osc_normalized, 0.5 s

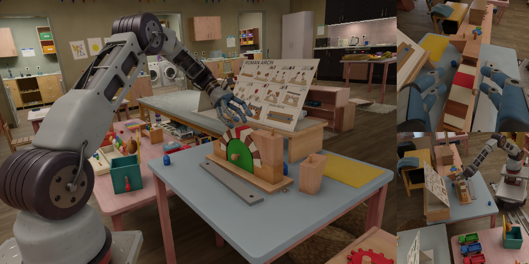R 801 -429 204, -51 -55 -66, -75 66 4, 67, tips 19 -42 147, 18 41 146, -18 41 147, -18 -41 147. Base. Camera -126 -319 472, 95 5 -31, 2 -100 -9

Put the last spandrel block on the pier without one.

[0.032, 0.018, 0.159, -0.001, 0.160, 0.561, -0.06, 0.000, 0.000, 0.000, 0.000, 0.000, 0.000, 0.000, 0.000, 0.000, 0.000, 0.000, 0.000, 0.000, 0.000, 0.000]
